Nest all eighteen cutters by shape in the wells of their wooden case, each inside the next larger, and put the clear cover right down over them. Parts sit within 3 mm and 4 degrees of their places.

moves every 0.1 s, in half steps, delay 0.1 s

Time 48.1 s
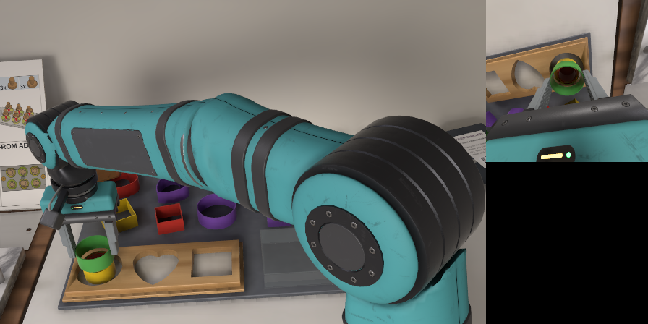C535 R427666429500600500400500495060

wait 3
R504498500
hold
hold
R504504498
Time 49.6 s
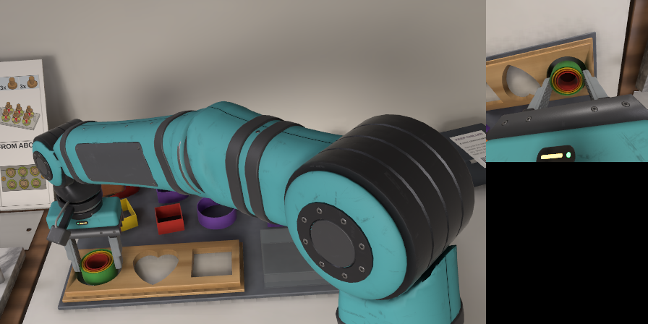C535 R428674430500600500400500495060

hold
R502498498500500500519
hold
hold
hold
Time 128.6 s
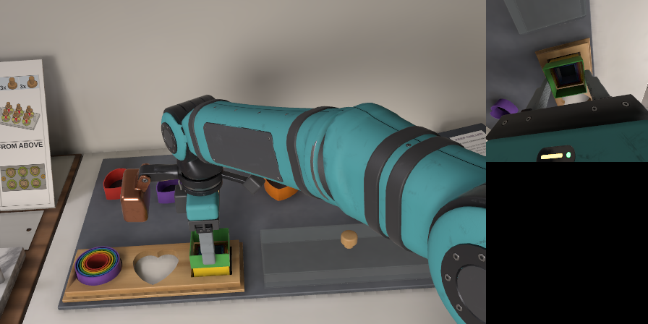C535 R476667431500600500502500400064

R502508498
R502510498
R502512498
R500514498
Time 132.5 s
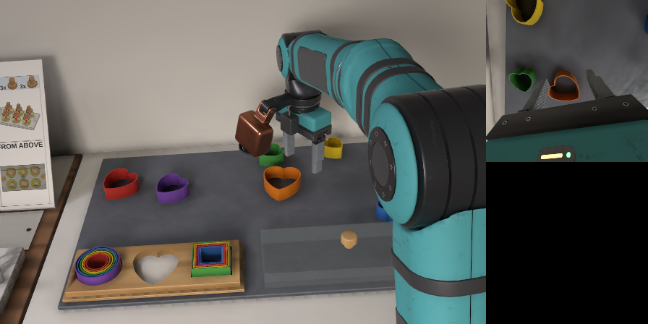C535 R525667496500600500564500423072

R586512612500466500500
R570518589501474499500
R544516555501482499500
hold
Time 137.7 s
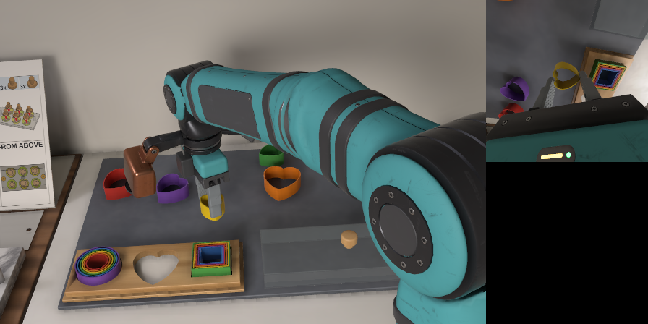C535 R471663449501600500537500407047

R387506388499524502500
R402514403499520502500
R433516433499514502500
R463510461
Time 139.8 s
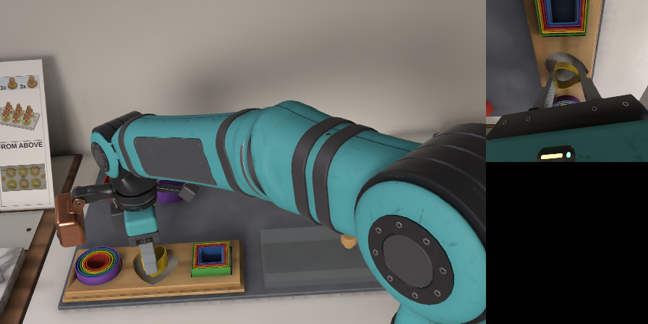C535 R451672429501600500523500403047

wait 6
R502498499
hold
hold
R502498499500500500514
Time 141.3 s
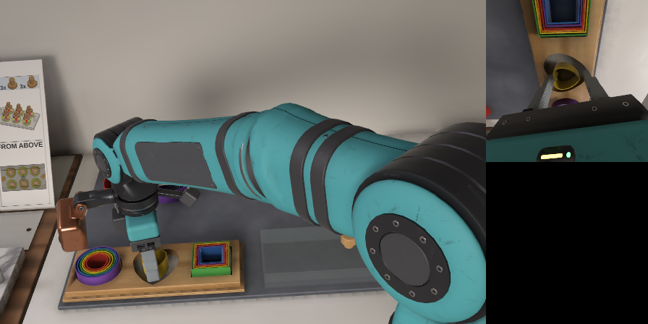C535 R451674429501600500523500403061

R513456515
R533458545500504500500
R557472581500510500500
R576486612500514500500
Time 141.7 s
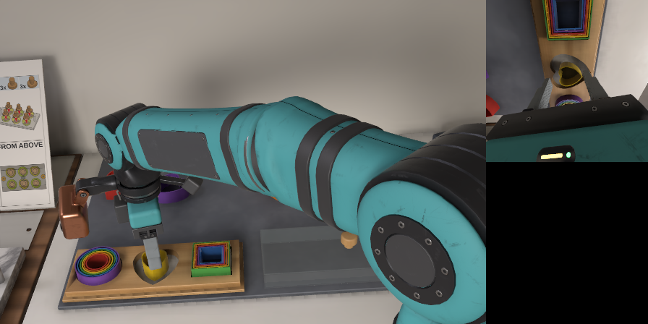C535 R454668435500600500521500402061

R590494630500516500500
R597496639502516500500
R601498644502516500500
R601496645502516500500
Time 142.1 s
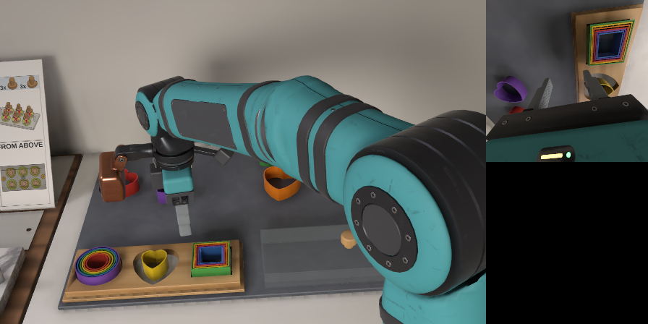C535 R468667455500600500513500401061

R602498646502518498500
R601498646500518498500
R602498645500518498500
R602498646502516500500
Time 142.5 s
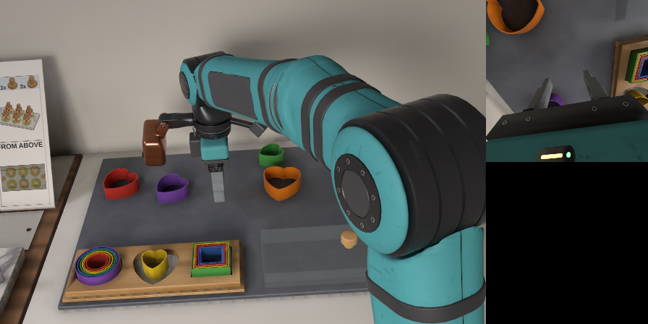C535 R483667478500600499504499400061

R601498646502516500500
R602498645502516500500
R597504639502516498500
R588514627502516498500
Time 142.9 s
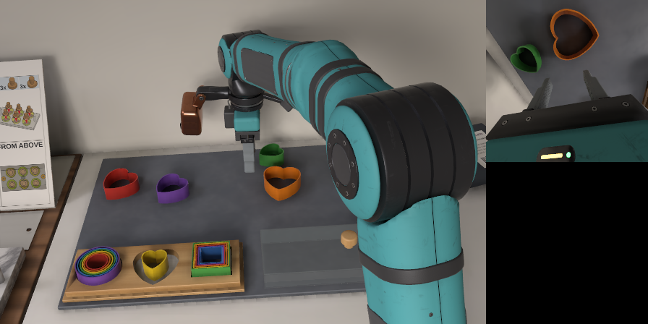C535 R498667500499600499495499400061

R567518599
R542514559
R521506528
hold
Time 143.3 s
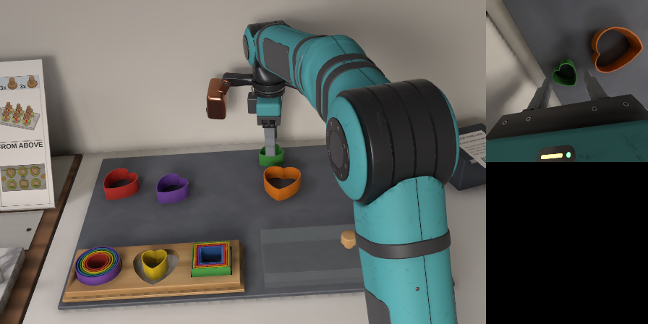C535 R507670512500600500490500400061

hold
R500500500500502500500
hold
hold
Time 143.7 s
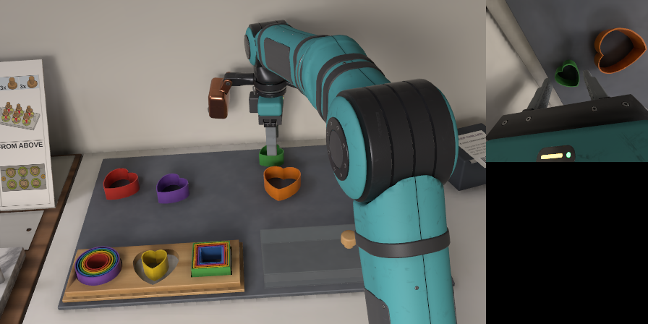C535 R507670513500600500489500401061

hold
R502510498
R502524498
R500532498
R500530500
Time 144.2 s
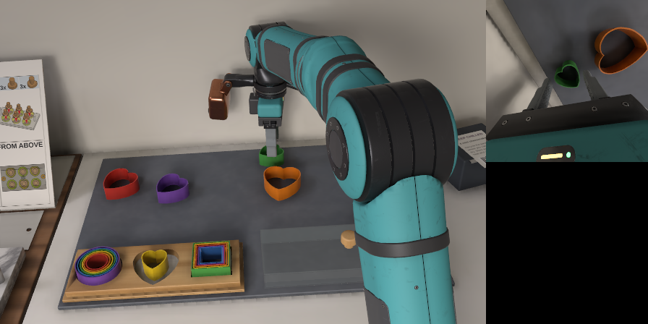C535 R507672513500600500489500401061

R500520498
hold
hold
hold
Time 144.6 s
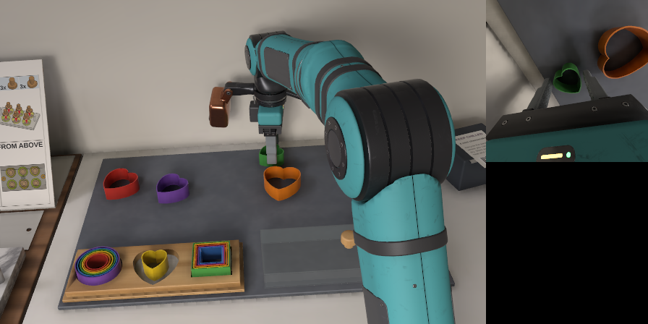C535 R507676513500600500489500401061

hold
R500498500500500500479
hold
hold
hold
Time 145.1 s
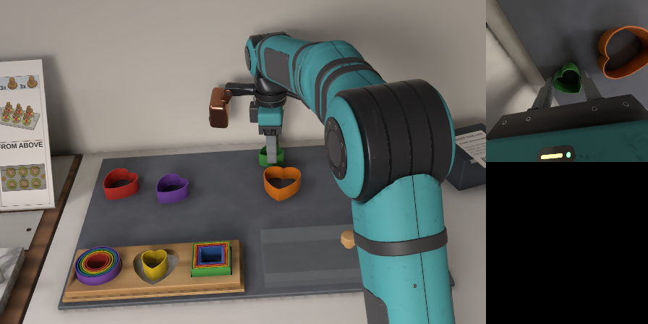C535 R507676513500600500489500401049

R502476498
R502438498
R490418481500494500500
R471422453500482500500
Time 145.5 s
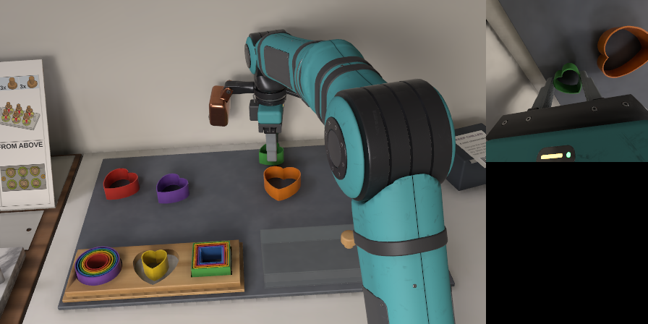C535 R507672513500600500489500401049

R447446419500468500500
R427470387500454500500
R413486369500446500500
R408494359500442500500
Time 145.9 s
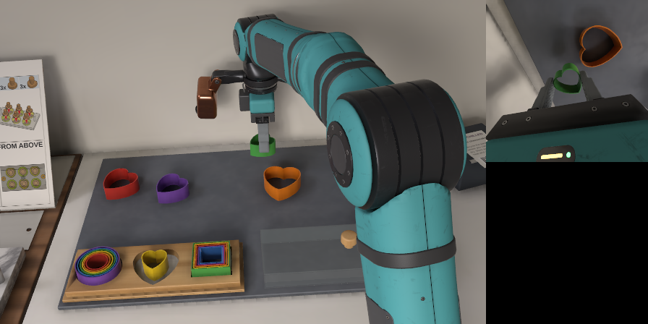C535 R499663501501600500506500400049

R406496357500442502500
R407498355500442502500
R405498354498440501500
R405498354497440501500
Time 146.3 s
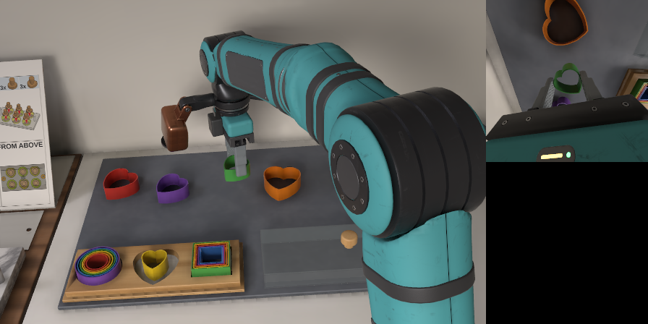C535 R484663479501600501537501407049

R405498355497440501500
R405498352499440502500
R405496354499440502500
R406498354499440502500
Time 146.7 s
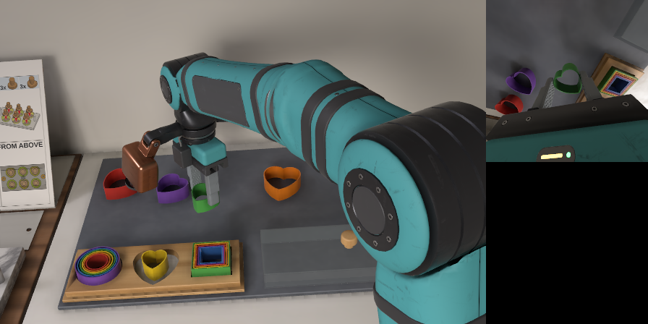C535 R469663457501600501564500423049

R411502361499444501500
R418512374499448501500
R437516402498460501500
R461512440
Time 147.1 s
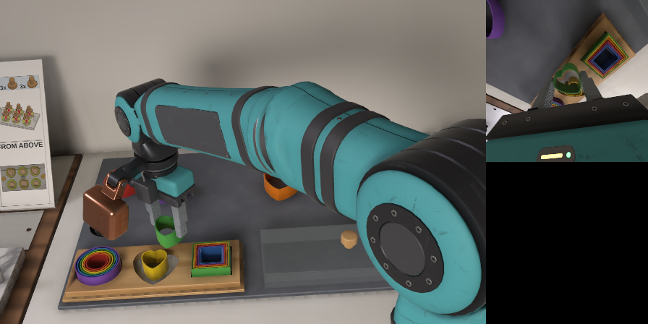C535 R455664436500600501584500446049

R481504469
R494500490
hold
hold
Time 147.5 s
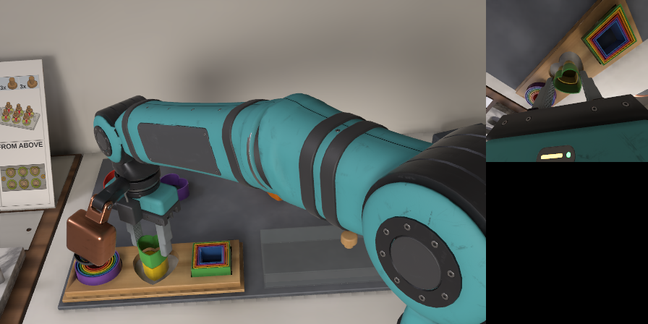C535 R452666431500600500588500452049

hold
R502500499
R501502497
R501504497
R501506497
R502506499
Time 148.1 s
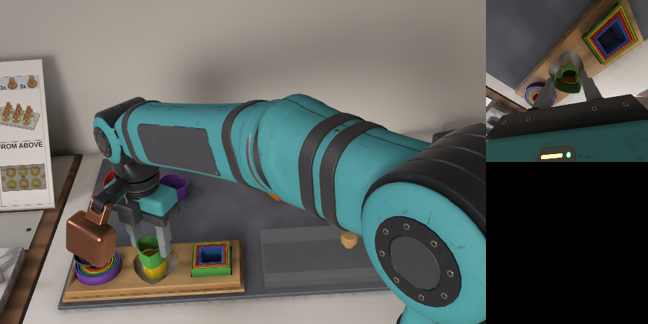C535 R452666431500600500588500452049

R502506499
R502498499
hold
hold
hold
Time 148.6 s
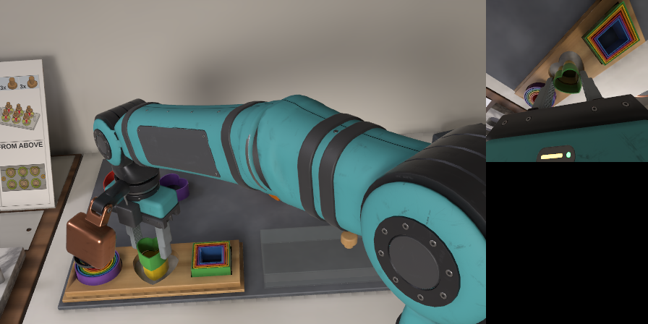C535 R452667431500600500588500452049

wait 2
R502476499
R502460499
R504458498
R504470498
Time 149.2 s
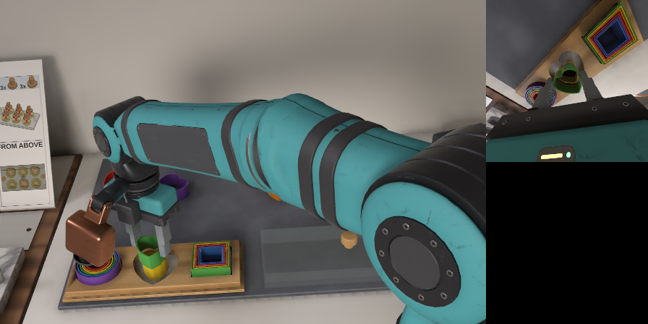C535 R452664431500600500588500452049

hold
hold
hold
hold
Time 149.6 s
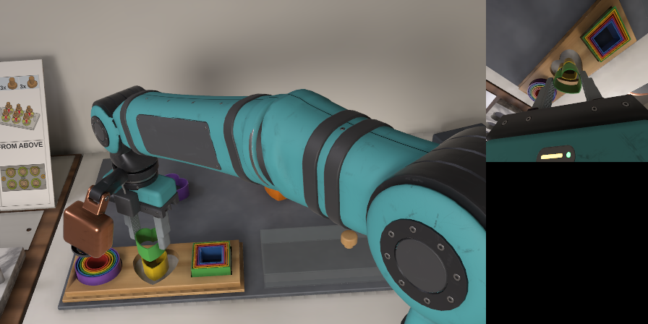C535 R452661431500600500588500452049

R502500499
R502504499
R502510499
R502512499
R502514499
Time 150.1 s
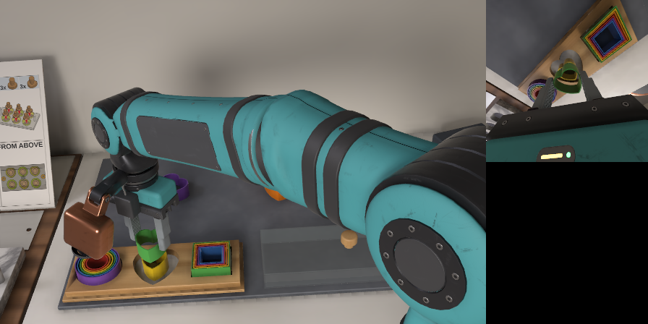C535 R452663431500600500588500452049

R502514499
R502514499
R501512497
R501510497
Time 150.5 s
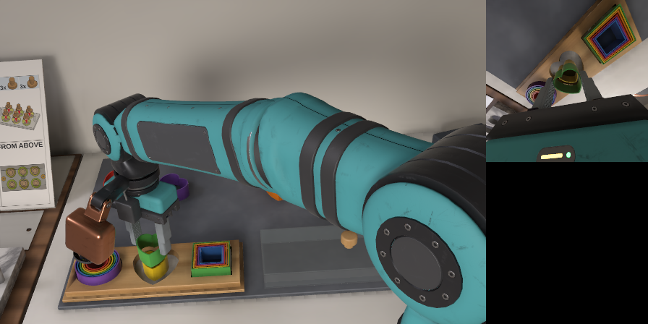C535 R452665431500600500588500452049

R501508497
R502508499
R502506499
R504506498
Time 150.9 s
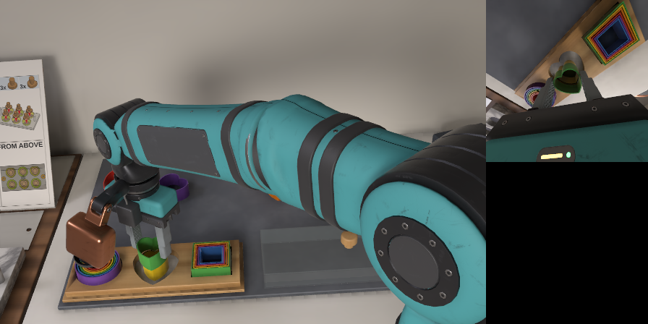C535 R452667431500600500588500452049

R504508498
R504510498
R502512499
R502512499
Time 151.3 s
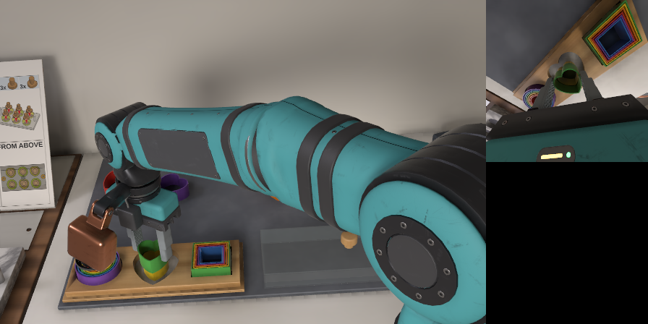C535 R452669431500600500588500452049

R502514499
R502514499
R502514499
R502512499
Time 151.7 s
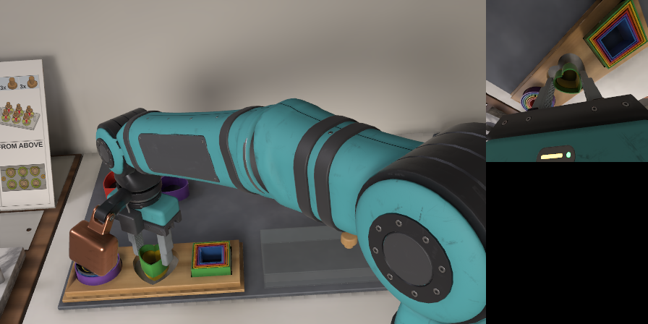C535 R452671431500600500588500452049

R502512499
R504510498
hold
hold
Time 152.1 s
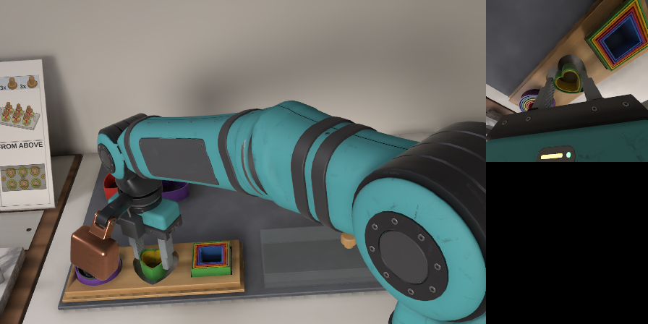C535 R452674431500600500588500452049

hold
R502498499
hold
hold
R502498499502500499518
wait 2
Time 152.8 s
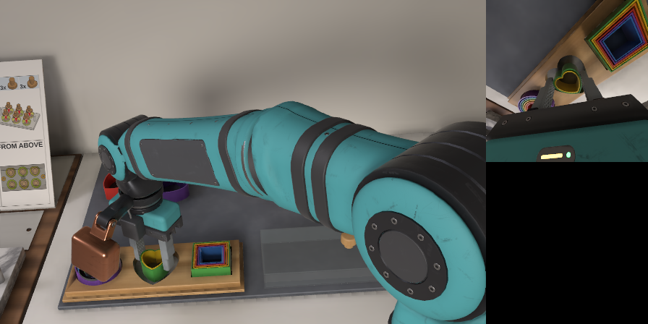C535 R452674431500600500588500452067

R501496497500500500500
R502480499
R502442499
R518420504
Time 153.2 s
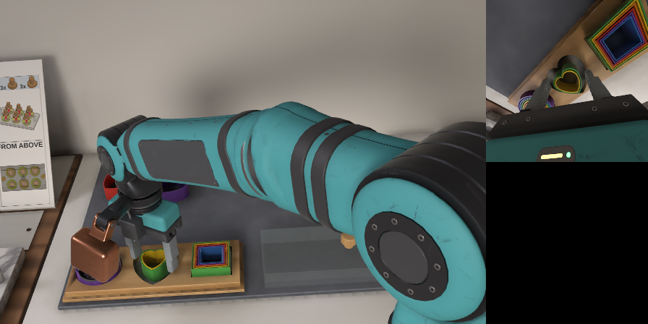C535 R452673431500600500588500452067

R551424511
R589448522500502500500
R627472533500504500500
R651486539500506500500
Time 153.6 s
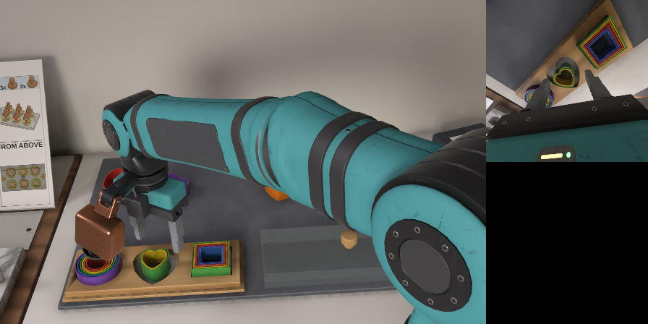C535 R460663433500600500588500452067

R665494542
R669496543500506500500
R670498543
R671498544501506497500
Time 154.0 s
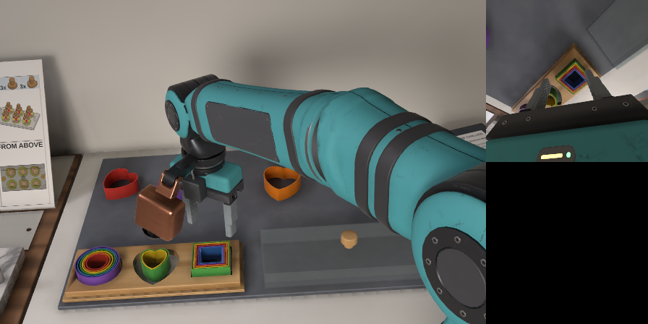C535 R484662440499600500586500450067

R671498545
R671498544501506497500
R670500544
R671500545502506499500
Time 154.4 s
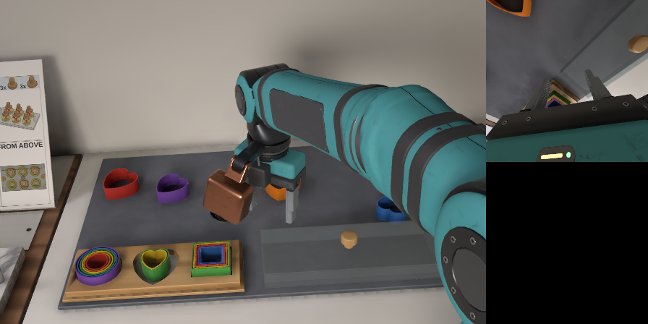C535 R510661447499600500585500447067

R671500544502506499500
R673498545501506497500
R671498544501506497500
R664512543
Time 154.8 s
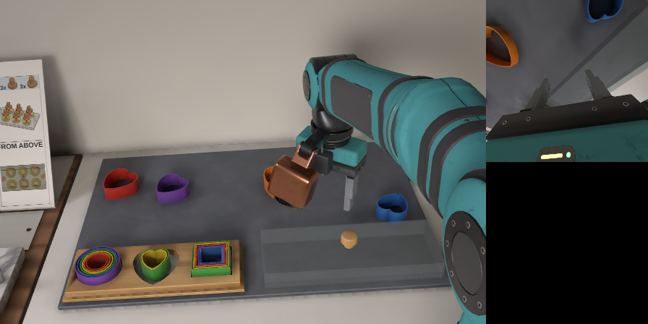C535 R536662454499600500584501445067

R649542540501504497500
R619560530501504497500
R576552519
hold
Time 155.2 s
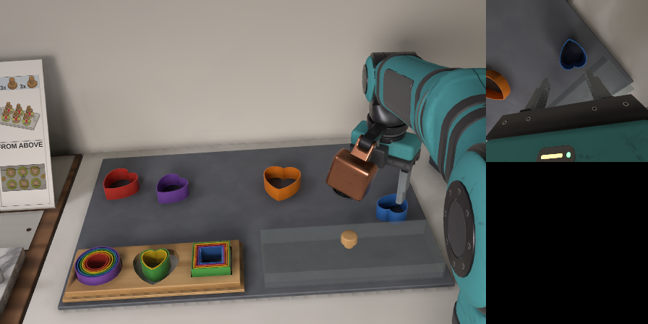C535 R557667460499600500582500443067

hold
hold
hold
hold
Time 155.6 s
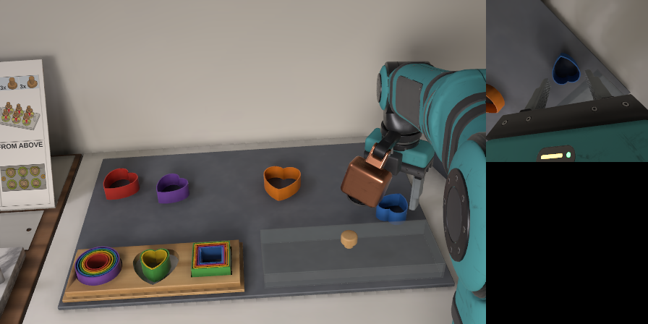C535 R560670461500600500582500443067

hold
hold
R499498498
R497498500
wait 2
R499498498
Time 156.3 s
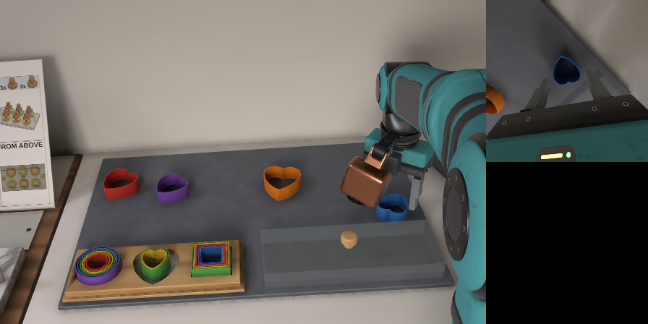C535 R560670461500600500582500443067

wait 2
R499512498
R499526498500498500500
R499534498
R501530497
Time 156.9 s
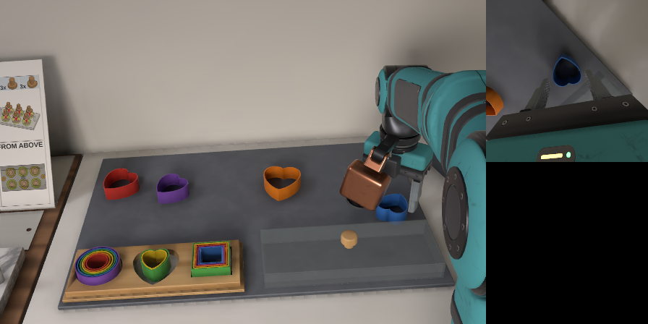C535 R560673461500600500582500443067

R501518497
R501508497
hold
hold
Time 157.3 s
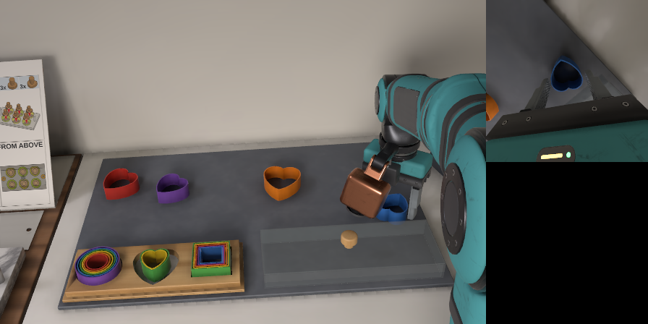C535 R560676461500600500582500443067

hold
R499498498500500500480
hold
hold
hold
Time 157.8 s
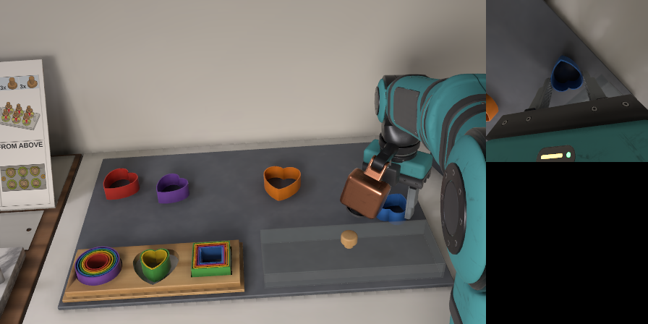C535 R560676461500600500582500443056

R499492498
R499458498
R495426496500504500500
R469418490502520499500
R436434481500542500500
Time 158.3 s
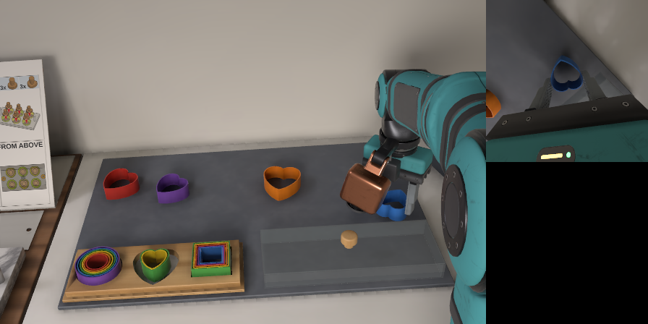C535 R560670461500600500582500443056

R398460472500566500500
R374480466500584500500
R358490460501592501500
R352496457502596501500
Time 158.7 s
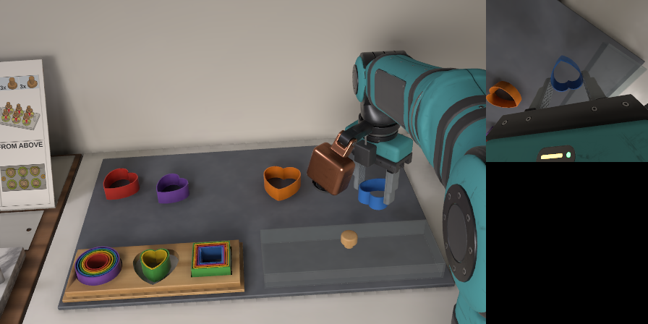C535 R545663457501600500558499418056

R349498458502598501500
R350498458501600503500
R350498456499600502500
R349500457500600502500
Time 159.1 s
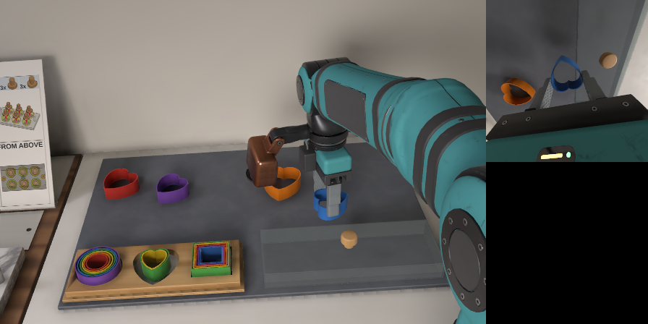C535 R522663451501600500509500400056

R349500456500600502500
R349500458500600502500
R349498456500600502500
R350498458501600502500
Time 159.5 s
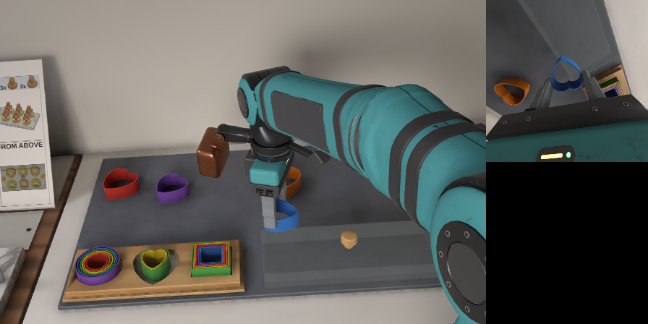C535 R499663445501600499457500410056

R350498457501600502500
R349498458501600502500
R349498457501600501500
R351500457502598501500
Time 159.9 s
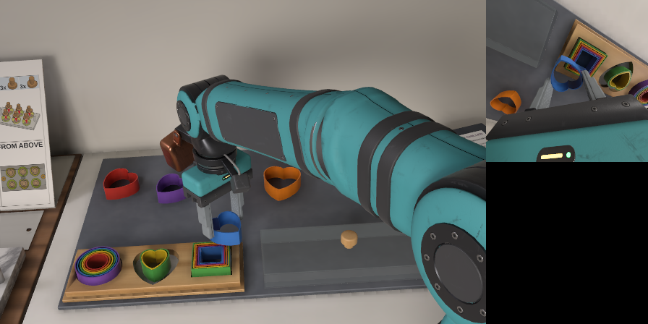C535 R476663439501600500417501444056

R364508460499590502500
R382516466499578502500
R419516478499554502500
R456510486
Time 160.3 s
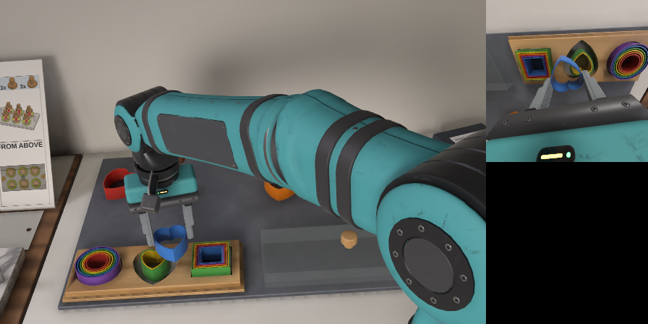C535 R456665433501600500401501488056

R485502493500514502500
R496498496
hold
hold
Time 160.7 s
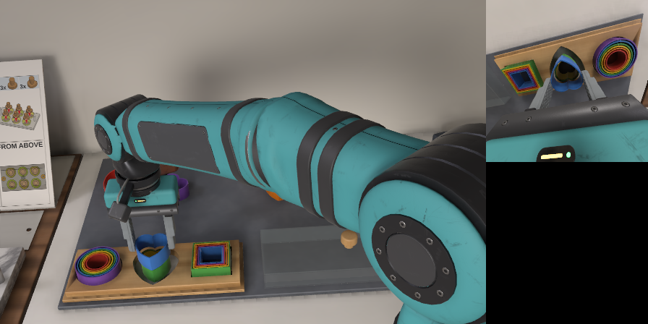C535 R452666432500600499400500497056

hold
R502500500
R502502500
R502504500
R502506498
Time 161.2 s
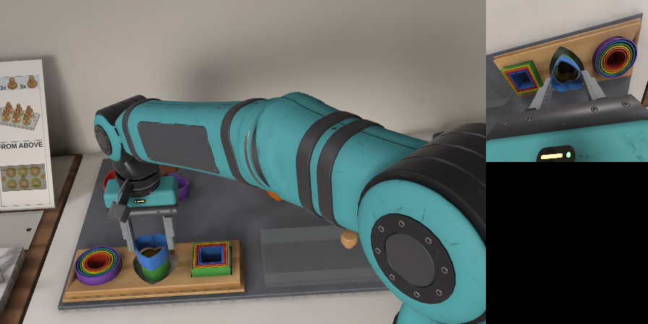C535 R452666432500600499400500498056

R502506498
R502506498
hold
R502504498
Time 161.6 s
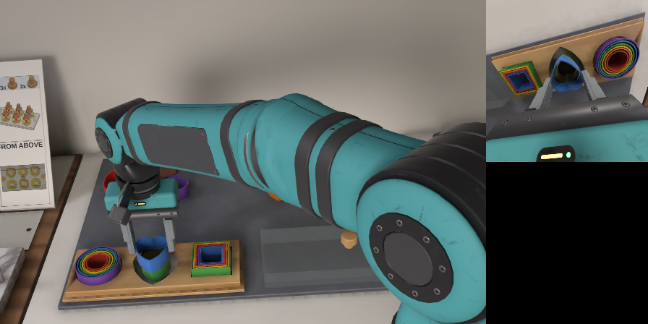C535 R452668432500600499400500497056

R502506498
R502510498
R500512500500502500500
R500514500
